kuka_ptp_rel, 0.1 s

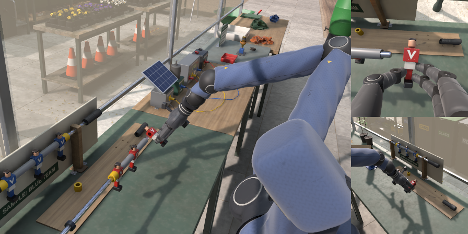R joints 43 137 -64 126 -35 7 -153, 369 -802 978, 47 -15 -87, -30 -95 0, 13, tips 0 -17 176, 15 21 178, -15 15 178. Torso joints 563. Base. Camera 309 392 1739, 0 -88 -48, -99 -6 10

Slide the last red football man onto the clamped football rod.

PTP_REL {A1 -0.14, A2 0.04, A3 0.16, A4 0.59, A5 0.08, A6 -0.81, A7 -0.29}
GRIP(0.0)
SET_thumb({thumb_x 0.0, thumb_y -3.7, thumb_z 2.8})
SET_index({index_x 0.0, index_y 2.9, index_z 1.0})
SET_middle({middle_x 0.0, middle_y 3.6, middle_z 2.2})
